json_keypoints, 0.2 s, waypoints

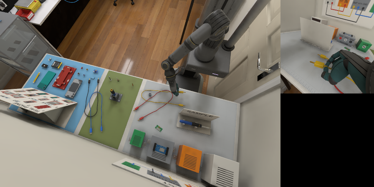R 402 -115 40, -4 51 -86, 100 9 0, 0, tips 15 33 90, 17 45 91, 5 38 53. Base. Camera 800 -199 900, -34 -18 -92, -31 95 -7
{"arm": {"points": [407.5, -176.1, 143.3, 392.3, -115.8, 40.2, 412.2, -114.0, 40.2], "thumb": [15.0, 32.6, 89.8], "index": [16.5, 45.5, 91.4], "middle": [5.3, 37.6, 53.3]}, "base": [0.0, 0.0, 0.000]}

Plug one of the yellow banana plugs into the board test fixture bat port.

{"arm": {"points": [407.9, -179.1, 149.3, 392.9, -118.4, 46.4, 412.8, -116.8, 46.4], "thumb": [15.7, 38.9, 86.5], "index": [17.2, 39.1, 87.9], "middle": [5.3, 37.7, 53.2]}, "base": [-0.1, 0.2, 0.000]}
